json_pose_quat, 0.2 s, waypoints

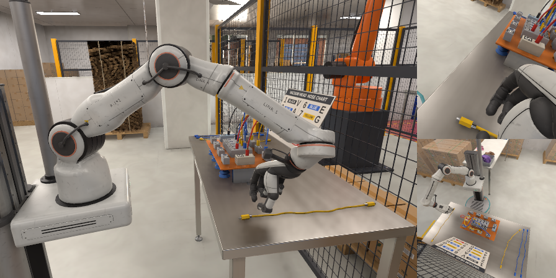R 573 -158 933, -29 3 -96, 13 99 -1, 16, tips 24 40 155, 25 93 157, 9 62 105, -14 57 94, -31 56 85. Base. Camera 201 -784 1368, 30 91 -28, 95 -32 -1
{"arm": {"position": [0.573, -0.158, 0.933], "rotation": [0.146, -0.067, -0.987, -0.004], "gripper": 0.016, "thumb": [0.024, 0.040, 0.155], "index": [0.025, 0.093, 0.157], "middle": [0.009, 0.062, 0.105], "ring": [-0.014, 0.057, 0.094], "little": [-0.031, 0.056, 0.085]}, "base": [0.000, 0.000, 0.000]}

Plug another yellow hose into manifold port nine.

{"arm": {"position": [0.564, -0.152, 0.919], "rotation": [0.147, -0.063, -0.987, -0.004], "gripper": 0.017, "ring": [-0.014, 0.057, 0.093], "little": [-0.030, 0.056, 0.084]}}
